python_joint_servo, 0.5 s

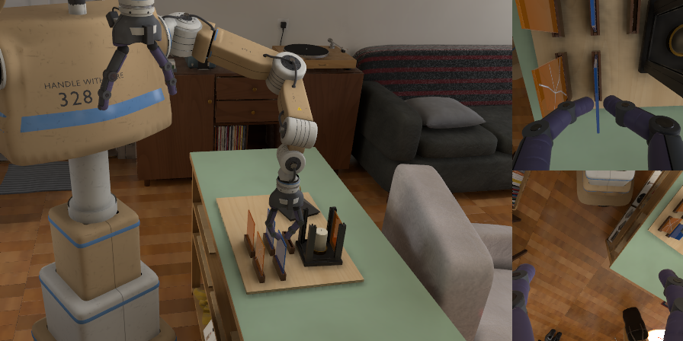R joints 150 -12 -118 67 -85 68 66, 343 -52 607, 0 0 -100, 0 100 0, 126, tips 0 -74 146, 0 74 147. L joints 70 45 -102 83 -63 -11 7, 373 361 133, -1 0 -100, 51 86 0, 9, tips 0 14 145, 0 -12 145. Torso joints 642. Base. Camera 1147 -553 939, -62 64 -46, 69 72 6
right.servo_j([2.611, -0.206, -2.057, 1.172, -1.482, 1.192, 1.154])
right.gripper.move(0.126)
right.move_thumb(0.000, -0.074, 0.146)
right.move_index(0.000, 0.074, 0.147)
left.servo_j([1.229, 0.782, -1.774, 1.447, -1.100, -0.190, 0.114])
left.gripper.move(0.009)
left.move_thumb(0.000, 0.014, 0.145)
left.move_index(0.000, -0.012, 0.145)
torso.move(0.642)
base.move(0.000, 0.000, 0.000)

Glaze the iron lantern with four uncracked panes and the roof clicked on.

left.servo_j([1.196, 0.766, -1.781, 1.409, -1.062, -0.196, 0.090])
left.gripper.move(0.011)
left.move_thumb(0.000, 0.014, 0.146)
left.move_index(0.000, -0.014, 0.146)
